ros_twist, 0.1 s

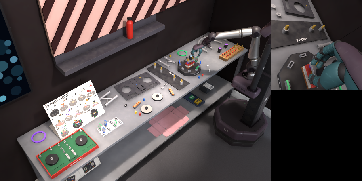R 465 345 204, 0 0 -100, 75 66 0, 20, tips 15 29 124, 24 64 125, 6 64 125, -10 40 66, -21 39 60. Base. Camera -720 2075 1588, 57 -48 -67, -65 -76 -1

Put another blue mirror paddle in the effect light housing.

twist: {linear: {x: 0.000, y: 0.000, z: 0.000}, angular: {x: 0.00, y: 0.00, z: 0.00}}
gripper: {position: 0.020}
thumb: {thumb_x: 0.000, thumb_y: 0.000, thumb_z: 0.000}
index: {index_x: 0.000, index_y: 0.000, index_z: 0.000}
middle: {middle_x: 0.000, middle_y: 0.000, middle_z: 0.000}
ring: {ring_x: 0.000, ring_y: 0.000, ring_z: 0.000}
little: {little_x: 0.000, little_y: 0.000, little_z: 0.000}
cmd_vel: {linear: {x: 0.000, y: 0.011}, angular: {z: 0.00}}
